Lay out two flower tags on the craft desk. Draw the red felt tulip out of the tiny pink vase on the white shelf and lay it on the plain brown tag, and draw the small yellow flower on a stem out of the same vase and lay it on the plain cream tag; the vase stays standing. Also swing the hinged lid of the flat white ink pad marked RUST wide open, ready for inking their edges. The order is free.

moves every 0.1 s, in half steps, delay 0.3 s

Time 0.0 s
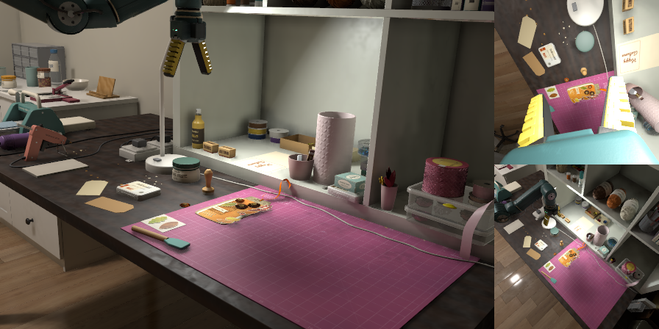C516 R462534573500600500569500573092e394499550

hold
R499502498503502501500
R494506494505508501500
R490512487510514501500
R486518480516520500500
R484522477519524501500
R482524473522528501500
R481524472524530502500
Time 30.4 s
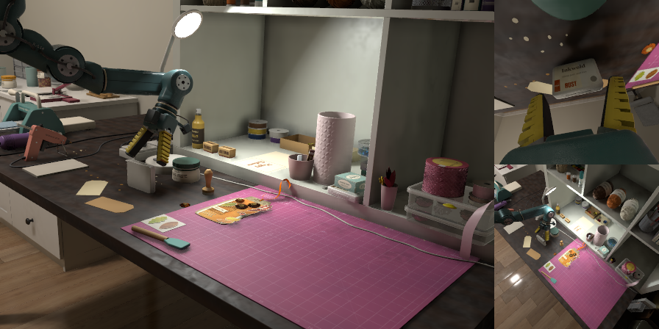C516 R433591573470586458581500441092e383530568

R501486497515474494500
R497494495509468499500
R495498496508464502500
R496498493508464502500
R497498495507466500500
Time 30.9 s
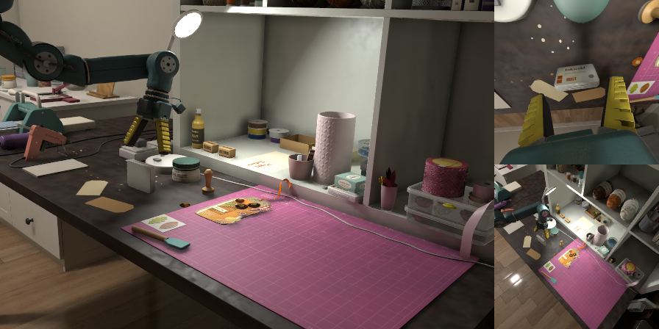C516 R434585573485596475588502452092e373528561

R497498495507466500500
R495498496508466502500
R497498495508466502460
R497498495508464502460
R497500495507464500460
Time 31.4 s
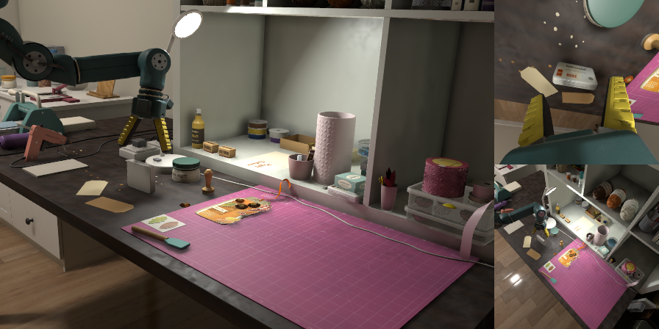C516 R433584572491597478599505484092e368528558

R498502497507466500460
R496502498508466502467
R497502499508466502500
R499502498507466500500
R499504498507466500500
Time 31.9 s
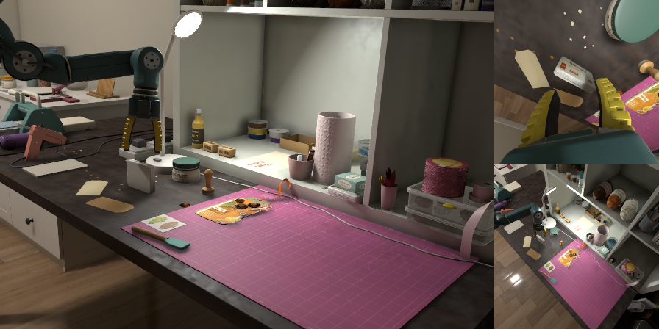C516 R432584571496599484598507518056e364527555

R499504498508466502500
R499504498510464501500
R499502498509464499500
R496502498507466500500
R499502498508468502500
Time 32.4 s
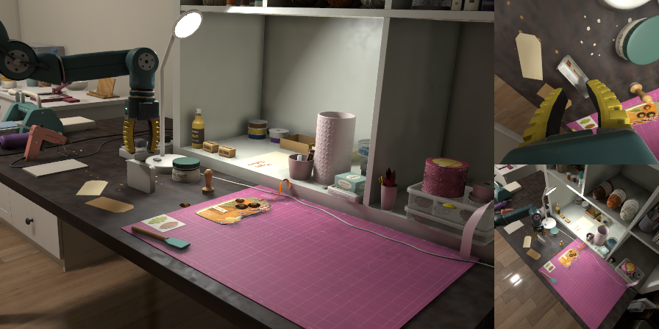C516 R432585570499600490587506550037e361527554

R499502498505470501500
R500502500505476501500
R499502498505484501500
R500500500503490501500
R498500501500494500500
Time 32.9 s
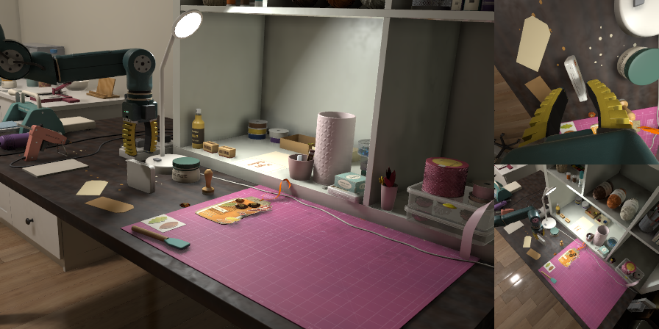C516 R431585570500600498566502575037e359527553

hold
hold
R502516499500504500463
R501528497500506500500
R499520498500504500500
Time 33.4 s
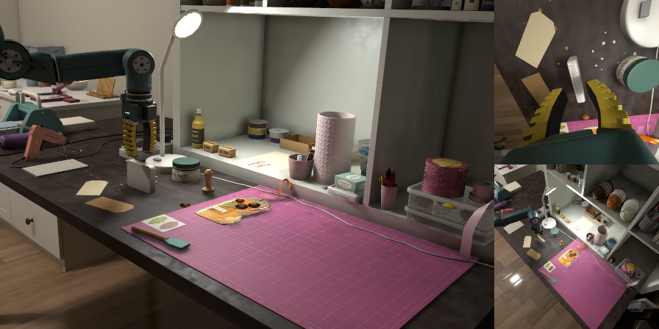C516 R431586570500600500559500581037e358527553

R500506500500502500500
hold
R500502500
R500506500
R500510500
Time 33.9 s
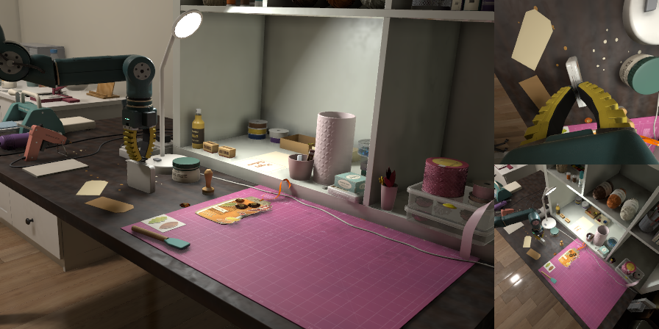C516 R431590570500600500561500579000e359528553

R500512500
R500512500
R500508500
hold
hold
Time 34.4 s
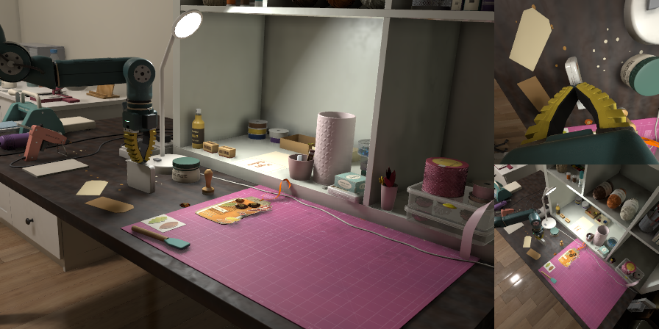C516 R431592570500600500562500579000e359528553

R497508499
R497514499
R496520498
R496524498
R495526496
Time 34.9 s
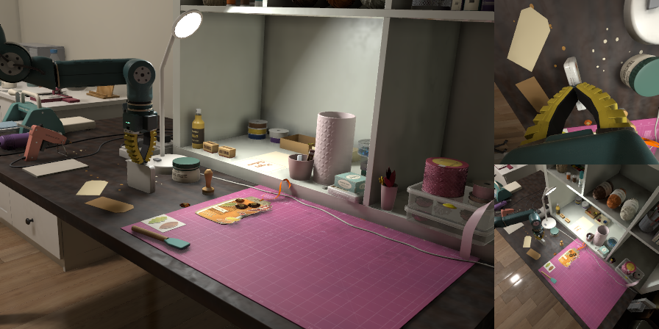C516 R432592570500600500562500579000e359528553

R495526496
hold
R494526494
R494526494
hold
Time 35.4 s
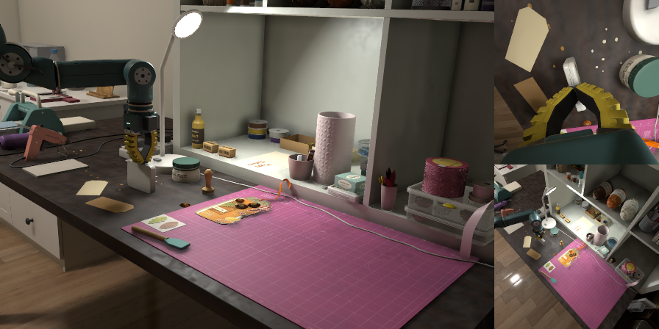C516 R432593570500600500561500579000e359529553

R494526494498500501512
hold
R494526494
R495522496
hold
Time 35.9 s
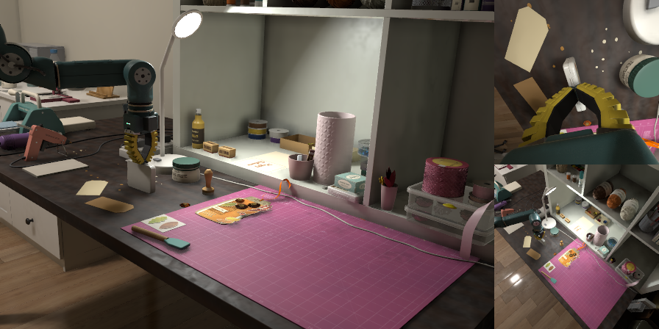C516 R432593570501600500561500579003e359529553

R494522494
hold
R494516494499500503503
hold
R495522496
R495526496
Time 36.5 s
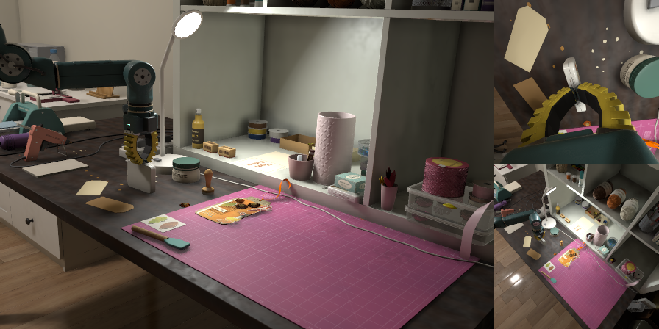C516 R432593570501600500561500579005e359529553

R495526496
R495526496
hold
R494526494500500500505
R494526494
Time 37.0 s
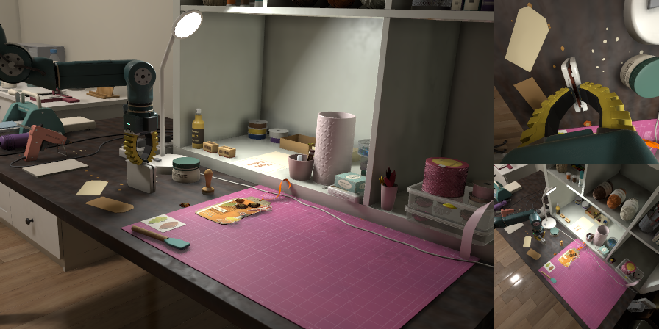C516 R432593570500600500561500579011e359529553

hold
hold
hold
R495526496499500503496
hold
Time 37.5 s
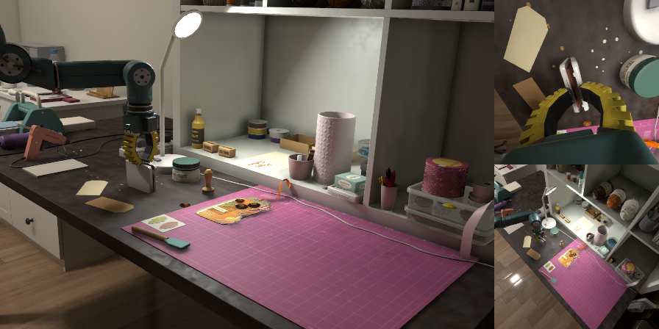C516 R432593570501600500561499579017e359529553

hold
hold
hold
hold
hold
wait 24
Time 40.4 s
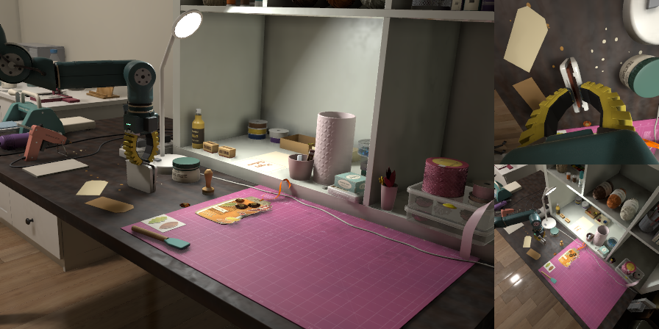C516 R432593570501600501561499579016e359529553

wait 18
R493522495498500501505
R493516495
R493512495
R495518496
R495518496
R495514496499500503497
R495510496
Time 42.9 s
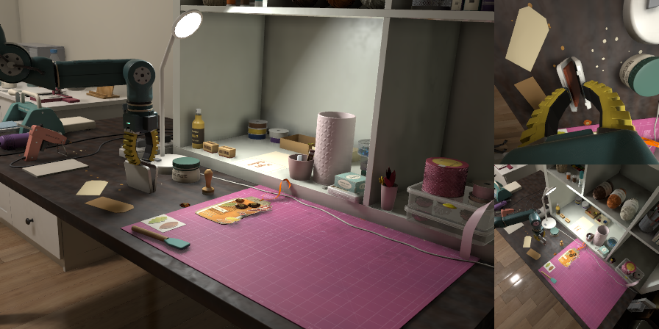C516 R432592570501600500562500579026e359529553

hold
R495510496
hold
hold
R496510498
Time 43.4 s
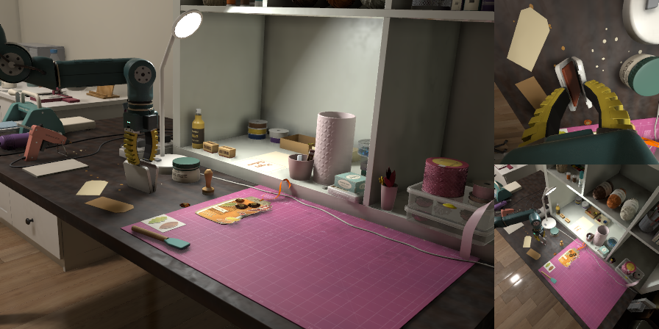C516 R432592570500600500562500579029e359529553

hold
hold
R495510496500500500505
hold
hold
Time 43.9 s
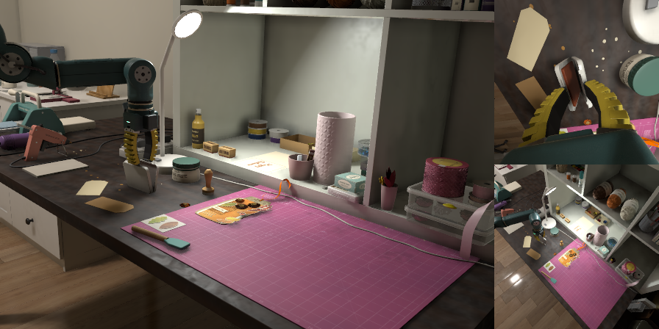C516 R432592570500600500562500579030e359529553

R496512498
R496514498
R496512498
hold
R495510499
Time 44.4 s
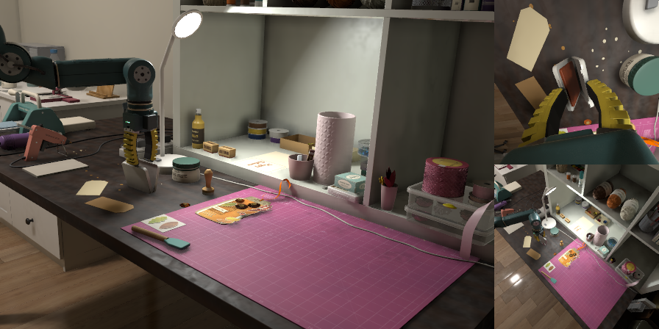C516 R432592570501600500562499579037e359529553

hold
R496508498
hold
hold
hold
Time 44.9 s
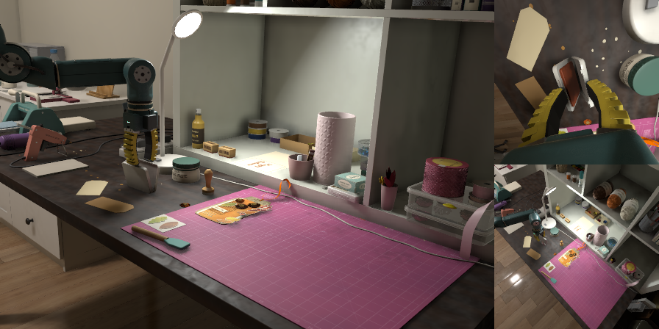C516 R432592570501600500562500579037e359529553

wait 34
R495510499
hold
R495508499
R495510499499500503504
R495512499
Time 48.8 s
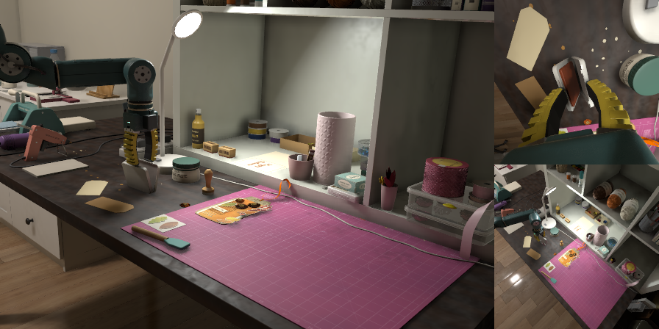C516 R432592570501600500562500579037e359529553

R495512499500500500500
R495514499
R495512499501500502504
hold
R495510499500500500503
